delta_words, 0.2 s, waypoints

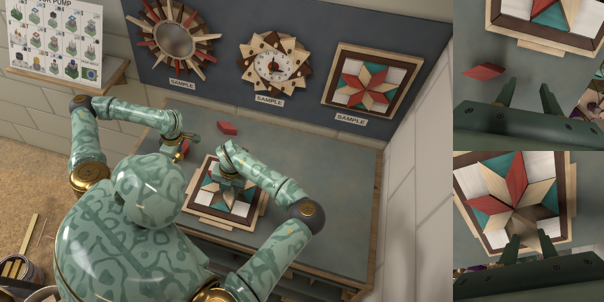R 18 1023 620, 0 100 0, 95 0 -31, 38. L -177 1024 753, 0 100 0, -31 0 -95, 47. Base. Camera 1136, 1 79 61, 100 -1 0

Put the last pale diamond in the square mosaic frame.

R down 2 tipaway 0 close 10 L right 1 near 1 tipaway 0 B500500500
